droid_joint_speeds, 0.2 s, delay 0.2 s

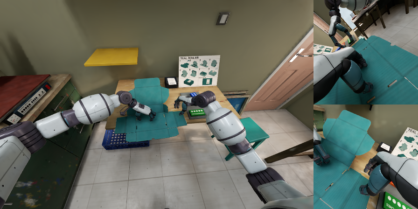R joints 33 34 -16 109 42 -70 16, 676 -214 872, -2 23 -97, 97 22 3, 50, tips 21 22 153, 30 94 155, 6 92 155. L joints 74 40 -77 94 90 -53 -53, 646 46 823, 7 -1 -100, 7 100 -1, 66, tips 22 -15 153, 30 -99 154, 6 -105 154. Torso joints 517. Base. Head -4 47. Camera 166 -6 1490, 68 -5 -73, -7 -100 0

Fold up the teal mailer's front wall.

[-0.64, 0.03, 0.11, 0.40, -0.06, 0.82, -0.30, 0.74, 0.000, -0.004, 0.000, 0.000, -0.005, 0.000, 0.000, -0.018, 0.000, 0.00, 0.00, 0.00, 0.00, 0.00, 0.00, -0.01, 0.39, 0.000, 0.000, 0.000, 0.000, 0.000, 0.000, 0.000, 0.000, 0.000, 0.000, 0.000, 0.000, 0.00, 0.00, 0.00]
